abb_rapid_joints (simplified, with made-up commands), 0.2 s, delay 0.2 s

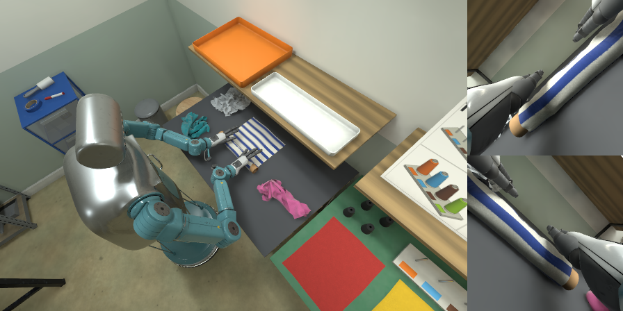R joints 39 28 -75 100 -28 -67 87, 525 -94 4, 47 0 -88, 88 0 47, 29, tips 55 104 74, 27 143 97, 4 153 102. L joints 33 26 -66 100 -30 -65 80, 525 95 5, 47 0 -88, -88 0 -47, 29, tips 55 -104 74, 27 -144 97, 4 -153 102. Torso joints 294. Base. Camera 242 -579 1073, 20 47 -86, 80 -59 -13
T_ROB_R: MoveAbsJ [39.4,28.0,-74.7,100.3,-27.9,-67.2,86.5], v10, fine, tool0;
T_ROB_R: g_MoveTo 29.1;
T_ROB_R: Set_thumb [55.2,104.1,74.2];
T_ROB_R: Set_index [27.1,143.2,96.7];
T_ROB_R: Set_middle [4.3,153.3,102.2];
T_ROB_L: MoveAbsJ [33.4,26.1,-66.5,100.5,-29.7,-64.6,80.2], v10, fine, tool0;
T_ROB_L: g_MoveTo 29.2;
T_ROB_L: Set_thumb [55.3,-104.2,74.2];
T_ROB_L: Set_index [26.8,-143.5,96.8];
T_ROB_L: Set_middle [4.3,-153.4,101.9];
Set_torso [294.4];
Set_base [0.0,0.0,0.0];

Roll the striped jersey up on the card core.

T_ROB_R: MoveAbsJ [37.4,28.7,-75.1,102.1,-29.8,-68.4,87.0], v40, fine, tool0;
T_ROB_R: Set_thumb [55.3,104.1,74.1];
T_ROB_R: Set_index [27.2,143.2,96.6];
T_ROB_L: MoveAbsJ [31.3,26.7,-66.9,102.4,-31.5,-65.7,80.7], v50, fine, tool0;
T_ROB_L: Set_index [27.0,-143.0,97.2];
Set_base [-0.2,0.0,0.0];
